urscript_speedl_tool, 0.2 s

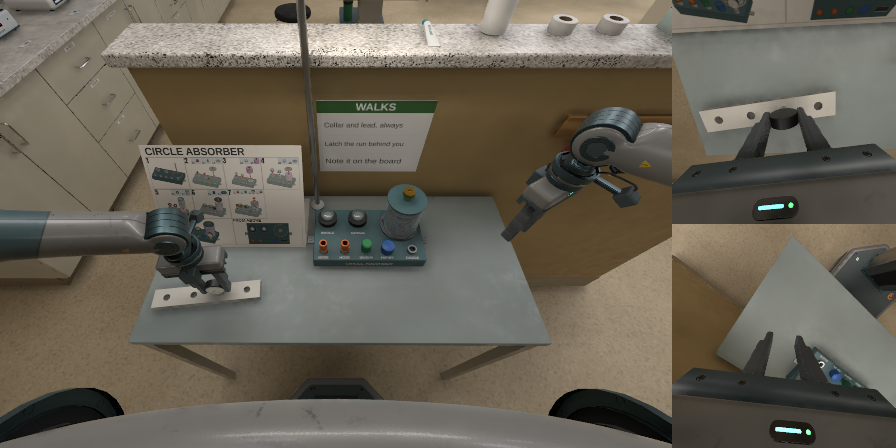R 412 541 360, 0 100 0, -87 0 -50, 41. L -310 694 285, 0 100 0, 99 0 10, 49. Base. Head 0 55. Camera 750, 0 82 57, 100 0 0

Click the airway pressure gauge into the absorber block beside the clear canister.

speedl(in_tool([0.000, 0.000, 0.000, 0.00, 0.00, 0.00]), a=5) # right
rq_move(174) # right
speedl(in_tool([-0.006, 0.005, -0.035, 0.00, 0.00, 0.00]), a=5) # left
rq_move(174) # left
set_base([0.000, 0.000, 0.00])
set_head([0.00, 0.00])
